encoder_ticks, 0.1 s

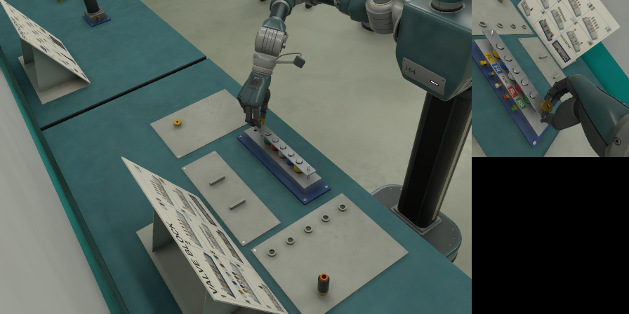R joints 67 83 -72 127 -109 53 -157, 453 -242 904, 0 0 -100, 90 43 0, 18, tips 15 30 124, 23 64 125, 6 62 125, -10 43 56, -22 42 51. Torso joints 629. Base. Camera 957 577 1733, -31 -63 -71, -84 54 -11
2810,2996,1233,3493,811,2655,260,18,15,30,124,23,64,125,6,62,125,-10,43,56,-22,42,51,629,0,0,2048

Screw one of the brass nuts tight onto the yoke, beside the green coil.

2803,2997,1229,3492,801,2645,262,3,17,45,119,22,56,122,6,55,122,-10,43,56,-22,42,51,629,0,0,2048
